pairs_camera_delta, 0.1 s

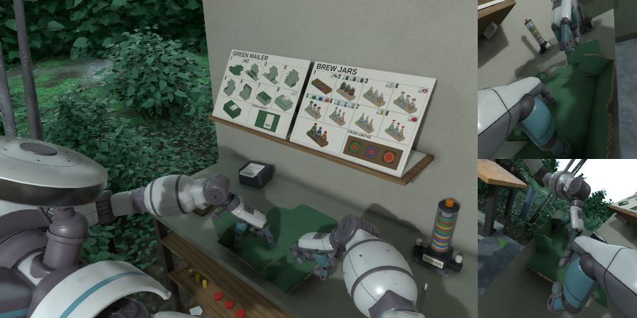R 220 344 1171, 0 84 54, -67 -41 62, 23, tips 24 29 131, 25 90 135, 8 54 93. L 56 305 1344, 6 88 47, -100 3 9, 67, tips 21 1 154, 21 -118 154, 8 -54 91. Camera 918, -7 -88 -46

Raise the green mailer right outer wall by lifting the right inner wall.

R: position x=-12 y=-8 z=+13 rotation rx=-0.1 ry=-0.3 rz=+0.4 grip=-4 thumb thumb_x=+2 thumb_y=+3 thumb_z=+2 index index_x=+0 index_y=+0 index_z=+0 middle middle_x=+0 middle_y=+1 middle_z=+1 | L: position x=-1 y=+16 z=+10 rotation rx=-0.1 ry=-0.9 rz=+1.7 grip=+1 thumb thumb_x=+1 thumb_y=+1 thumb_z=+0 index index_x=+1 index_y=+0 index_z=+0 middle middle_x=+0 middle_y=+0 middle_z=-1
